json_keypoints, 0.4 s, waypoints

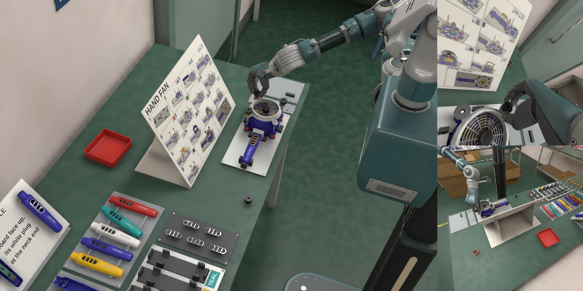R 468 -408 858, 0 0 -100, 85 -53 0, 17, tips 15 31 124, 24 64 125, 6 62 125, -10 43 56, -22 42 51. Base. Camera 181 906 1963, 21 -66 -72, -94 -35 5
{"arm": {"points": [467.5, -408.4, 978.2, 451.8, -398.2, 858.2, 483.3, -417.9, 858.1], "thumb": [14.6, 30.7, 124.0], "index": [24.4, 63.5, 125.5], "middle": [6.2, 62.3, 125.4], "ring": [-10.0, 43.3, 55.7], "little": [-21.9, 42.0, 50.8]}, "base": [0.0, 0.0, 0.000]}

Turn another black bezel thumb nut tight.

{"arm": {"points": [467.9, -408.4, 978.2, 466.3, -397.5, 858.2, 470.0, -419.3, 858.2], "thumb": [16.7, 42.8, 120.8], "index": [22.6, 54.6, 122.7], "middle": [6.0, 57.0, 123.1], "ring": [-10.1, 43.6, 55.6], "little": [-21.5, 41.9, 51.0]}, "base": [0.1, 0.2, 0.000]}
